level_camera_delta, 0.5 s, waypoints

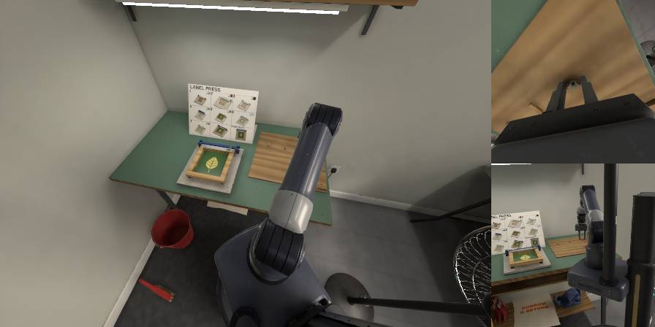R 346 702 662, 0 100 1, 79 1 -61, 31. Base. Camera 729, 0 79 62, 100 0 0

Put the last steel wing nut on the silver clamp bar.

R495451501500498500469 B500500500
